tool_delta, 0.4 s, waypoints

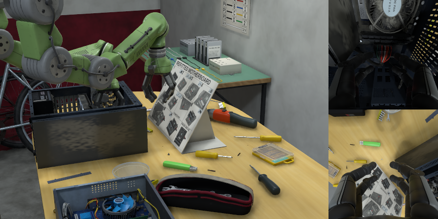R -24 515 1565, 3 100 -1, -97 3 25, 29, tips 19 -23 147, 18 23 147, -18 23 147, -18 -23 147. L -228 648 1773, 10 96 -25, 95 -2 32, 46, tips 18 31 146, 18 -31 146, -18 -31 146, -18 30 147. Base. Camera 759, -1 34 94, 100 2 0

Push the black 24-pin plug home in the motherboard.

R500500500500500500501t500500500i500501500m500500500r500500500 L502499495501528502486t500493500i500508500m500508500r500492500 B500500500
